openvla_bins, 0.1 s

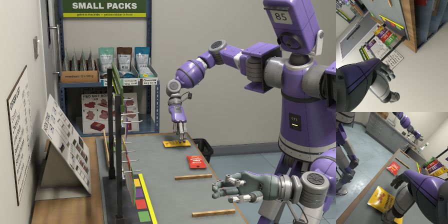R 54 108 1930, -4 96 29, 20 29 -93, 77, tips 15 1 124, 24 93 125, 7 93 126, -10 41 66. L 136 200 1020, -81 6 -58, 58 16 -80, 40, tips 15 -19 125, 24 -74 125, 7 -74 125, -10 -40 66. Base. Camera 757, 2 -95 -31

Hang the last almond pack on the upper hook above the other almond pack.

128 129 128 128 128 128 205 128 128 128 128 128 128 128 128 128 128 128 128 128 128 128 128 128 128 107 128 128 128 128 128 128 128 128 128 128 128 128 128 128 128
